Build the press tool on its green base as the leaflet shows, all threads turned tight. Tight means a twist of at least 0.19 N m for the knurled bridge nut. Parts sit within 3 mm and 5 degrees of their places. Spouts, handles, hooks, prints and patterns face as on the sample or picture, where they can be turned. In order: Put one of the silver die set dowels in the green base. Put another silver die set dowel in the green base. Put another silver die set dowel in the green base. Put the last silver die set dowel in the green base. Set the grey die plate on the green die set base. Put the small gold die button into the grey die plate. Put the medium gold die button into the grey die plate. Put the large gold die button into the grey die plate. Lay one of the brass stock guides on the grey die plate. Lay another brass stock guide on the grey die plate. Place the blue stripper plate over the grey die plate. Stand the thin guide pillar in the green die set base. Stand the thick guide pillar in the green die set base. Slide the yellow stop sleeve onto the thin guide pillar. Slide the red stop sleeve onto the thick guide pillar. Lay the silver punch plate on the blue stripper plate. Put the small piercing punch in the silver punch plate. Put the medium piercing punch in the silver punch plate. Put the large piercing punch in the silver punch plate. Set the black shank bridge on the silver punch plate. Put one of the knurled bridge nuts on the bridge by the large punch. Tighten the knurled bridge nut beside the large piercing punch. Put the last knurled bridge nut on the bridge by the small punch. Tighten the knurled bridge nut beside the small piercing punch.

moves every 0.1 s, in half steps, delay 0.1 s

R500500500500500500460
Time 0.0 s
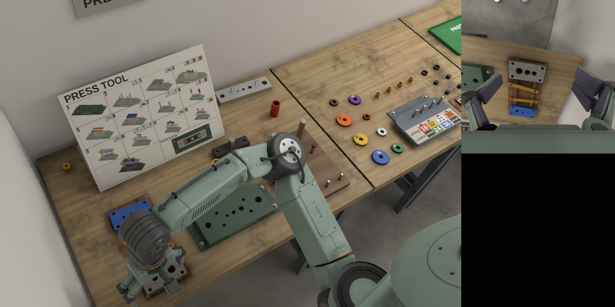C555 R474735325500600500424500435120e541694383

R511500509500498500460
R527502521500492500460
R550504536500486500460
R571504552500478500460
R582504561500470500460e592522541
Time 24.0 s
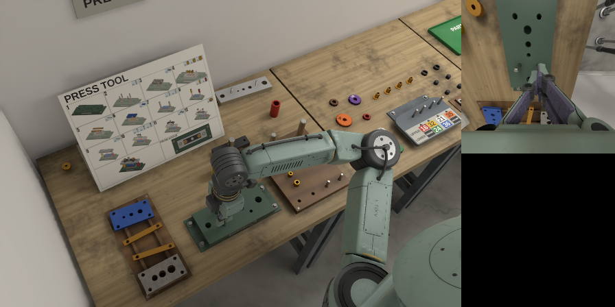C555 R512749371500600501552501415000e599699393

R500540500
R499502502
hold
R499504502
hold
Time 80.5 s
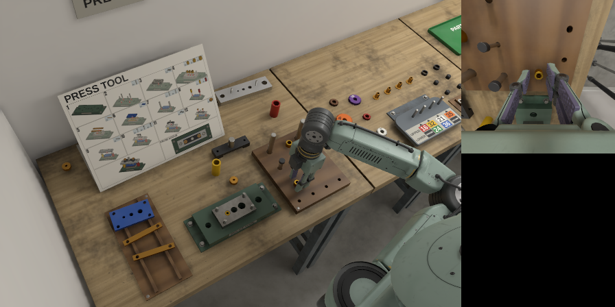C555 R567756407500600500553500415031e647706367

hold
hold
R501500498500500500469
hold
hold
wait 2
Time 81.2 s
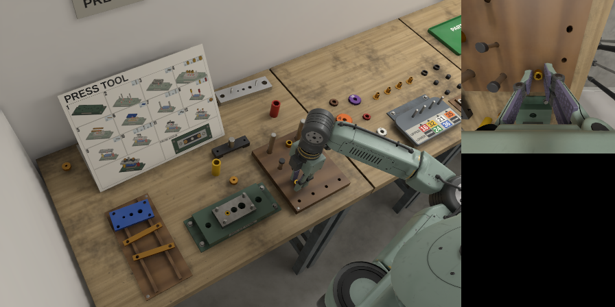C555 R567756407500600500553500415018e647707367

hold
hold
hold
hold
hold
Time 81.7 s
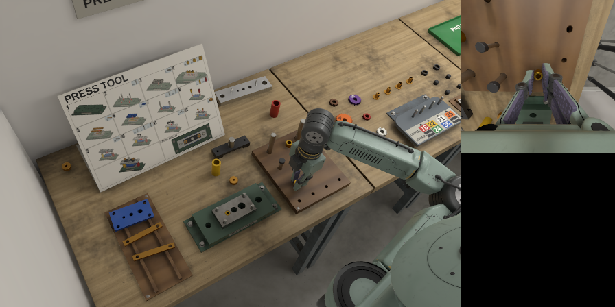C555 R567756407500600500553500415015e647707367

R500496500
R496488499
R480472490e488480506
R460460479e477468513
R433458463500500500500e460462525
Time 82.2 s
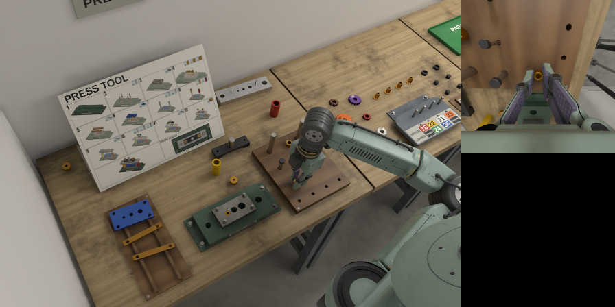C555 R565753406500600500553500415015e646705368

R412464454e443460537
R401474448e431462543
R399478447e427464542
R396484445
R398490446e414496552
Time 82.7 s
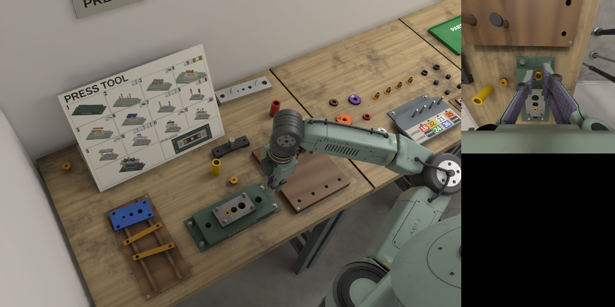C555 R543744394501600500553500415015e631695377

R408506452e418510550
R422520460
R450530474
R479532488
R495522496
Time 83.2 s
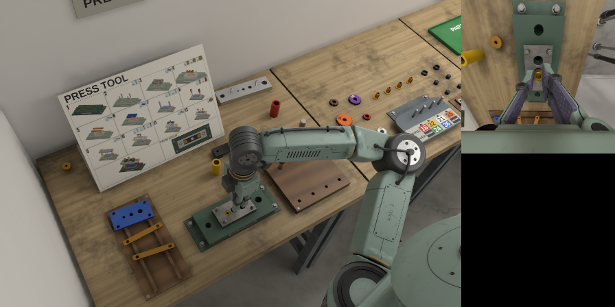C555 R522746383501600500553500415015e610694388

hold
hold
hold
R502502501
R502504501
R502506501
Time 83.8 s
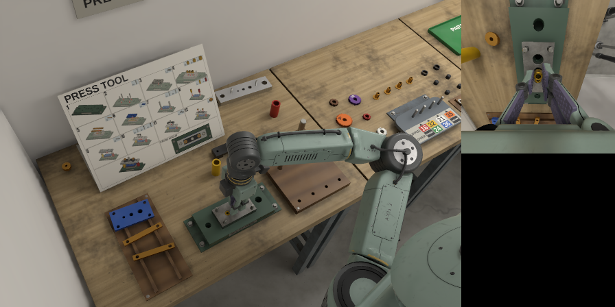C555 R521750382500600500553500415015e610696388

R500508503
R499510502
R500510500
R500510500
R500514500
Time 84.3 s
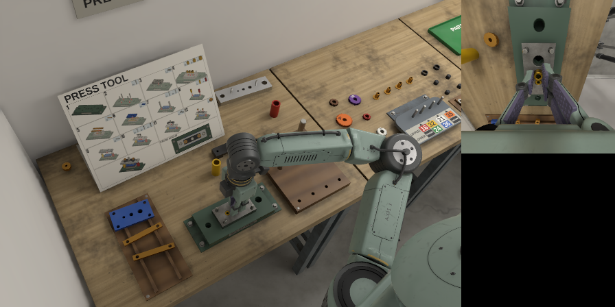C555 R521751382500600500553500415015e610697389

R500516500
hold
R499502502
R500502500
hold
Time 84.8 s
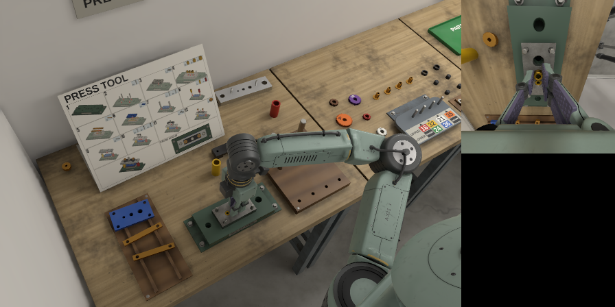C555 R521752382500600500553500415015e610697389

hold
hold
hold
R500502500500500500510
R500502500500500500508
hold
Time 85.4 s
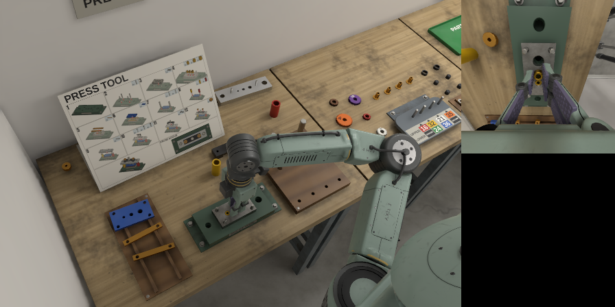C555 R521752382500600500553500415017e610697389

hold
hold
hold
R500490500
R498482499
R498484499
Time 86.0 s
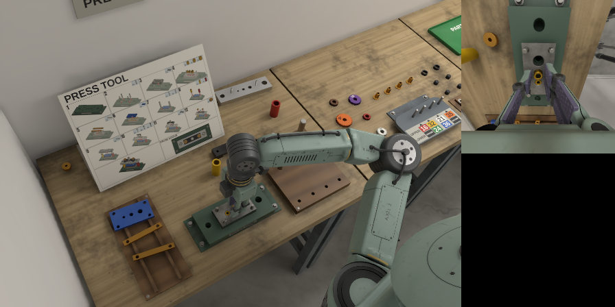C555 R521751382500600500553500415023e610697389

R500494500
hold
hold
R500500500500500500477
hold
hold
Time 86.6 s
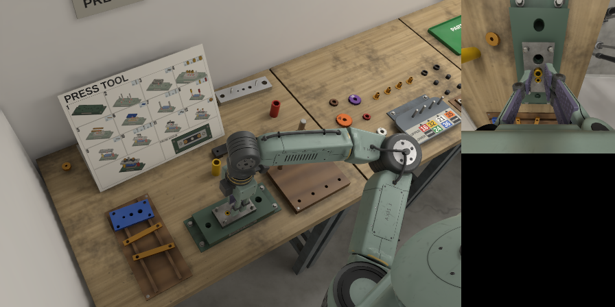C555 R520749382500600500553500415022e610696389

hold
hold
hold
hold
hold
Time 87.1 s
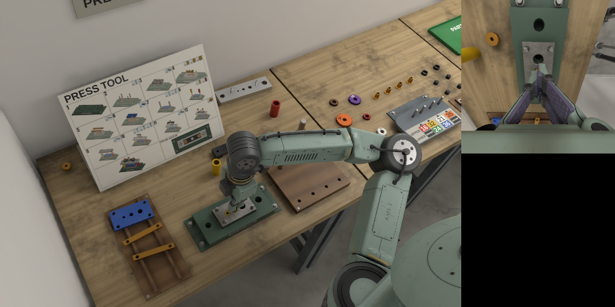C555 R520749382500600500553500415000e610696389

R500504500
R500508500
R500510500
R500512500
R500512500
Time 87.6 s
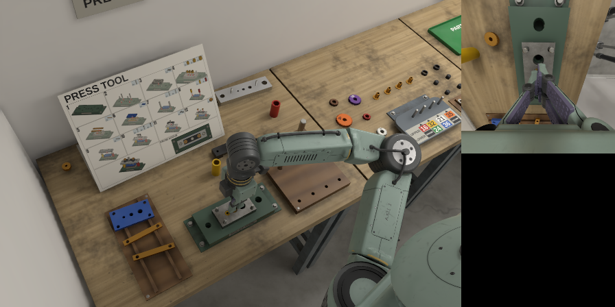C555 R520751382500600500553500415000e610697389

R500516500
R500520500
R502526501
R502528501
R502532501
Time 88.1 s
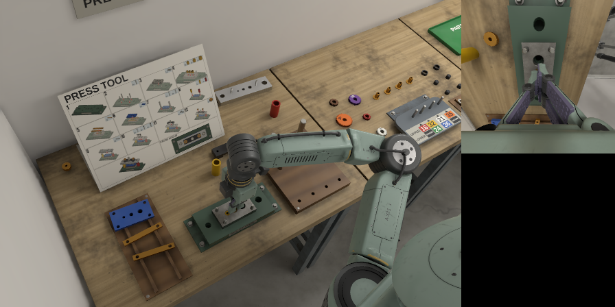C555 R520751382500600500553501415000e610698389

R502532501
R500534500e502504501
R502532501e502506501
R502532501e500510503
R502536501
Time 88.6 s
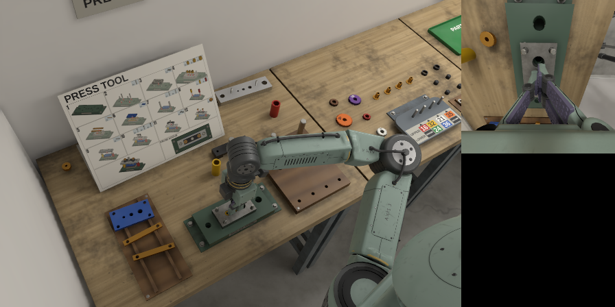C555 R520754382499600501553501415000e610698389

R502542501
R499504502
hold
hold
hold
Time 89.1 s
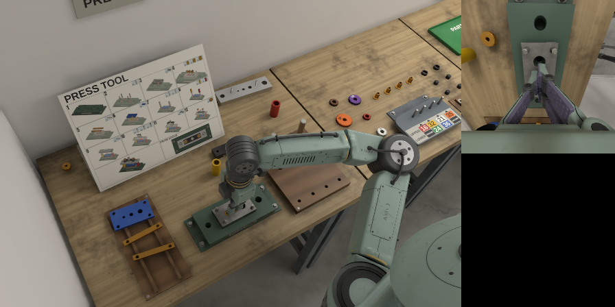C555 R520754382500600500553500415000e610698389

hold
hold
R504498498500500500529
R504488501
R510468513
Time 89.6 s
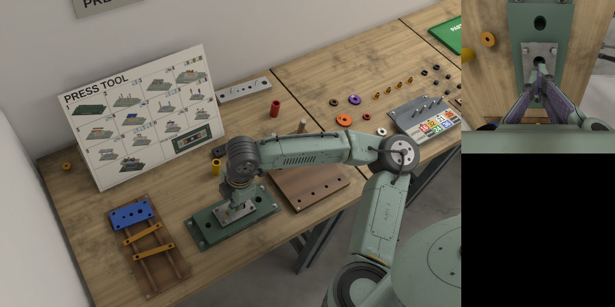C555 R520754382500600500553500415000e610698389

R521450529e518482486
R536444551e532484482
R547448570e538494481
R554456580e539502482
R556464581e535504484
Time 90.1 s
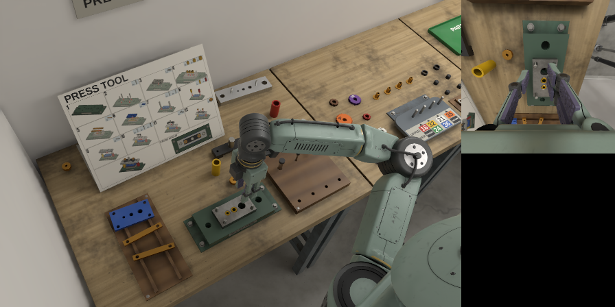C555 R528742392500600500553500415035e617696386

R557468583e528504486
R561470585e524504488
R559474587e519504492
R559476587e512502494
R559486584e508504496
